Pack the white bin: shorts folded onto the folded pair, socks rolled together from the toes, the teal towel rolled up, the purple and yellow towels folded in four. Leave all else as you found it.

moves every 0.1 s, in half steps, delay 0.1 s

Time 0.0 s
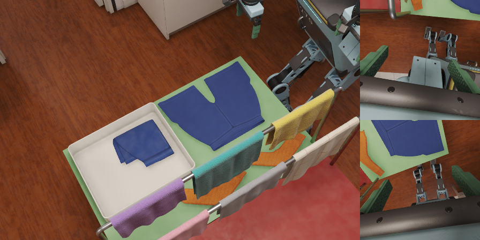C560 R547791511500600500460500592110e544750588 L623768467500600500461500592110e695737449

hold
B500499501
B500496504
B500492509
B500488513
B499484517
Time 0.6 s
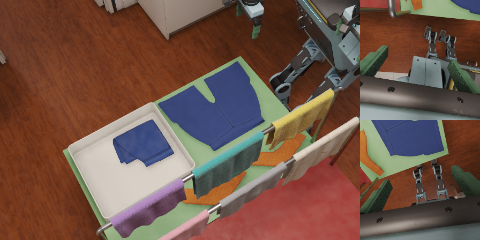C560 R547791511500600500459500591110e543750588 L624768468500600500459500591110e695737451

B499481521
B500478525
B500475528
B500472531
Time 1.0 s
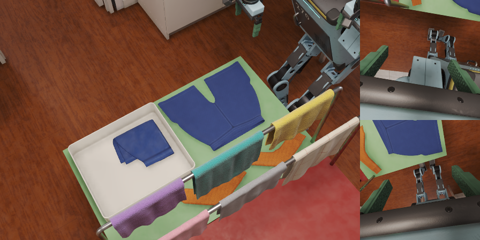C560 R547791513500600500453500588110e538750589 L627768474500600500454500589110e699737462

B500469533
B500467536
B500465538
B500464539
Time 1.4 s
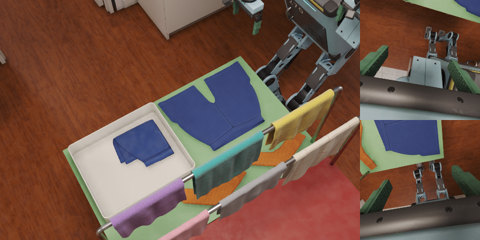C560 R546791515500600500444500583110e529750590 L629768485500600500445500583110e702737480

B500463540
B500463541
B500463542
B500463541
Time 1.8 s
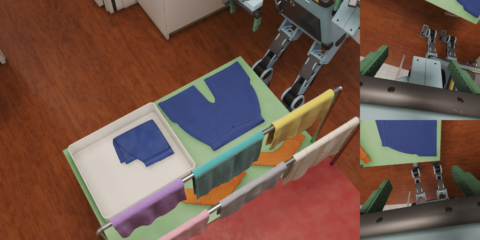C560 R545791518500600500434500575110e519750590 L631768499500600500435500576110e704737503

B500463540
B500464539
B500466538
B500468536
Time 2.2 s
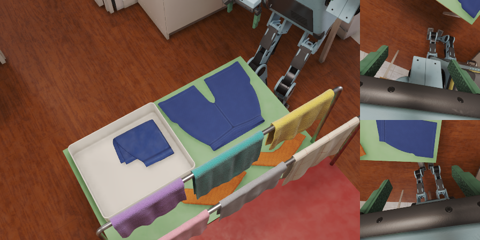C560 R543791521500600500425500567110e509750589 L631768512500600500426500567110e704737525

B500470533
B500472530
B500475528
B500478524
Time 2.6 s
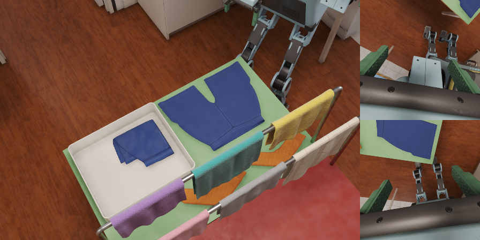C560 R542791523500600500419500558110e500750587 L630768523500600500419500559110e701737544

B499482520
B499485516
B500489513
B500493508
